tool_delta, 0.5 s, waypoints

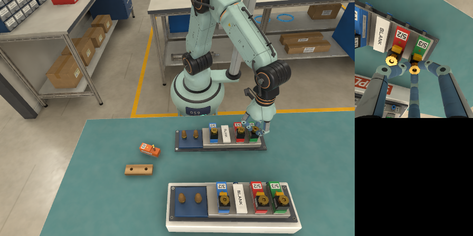R 244 646 481, 0 100 0, 99 -1 -16, 19, tips 0 -16 146, 16 9 147, -15 10 146. Base. Camera 758, -6 76 65, 100 8 0

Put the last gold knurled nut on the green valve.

R501500500500500637485t500509495i486494493m513492493
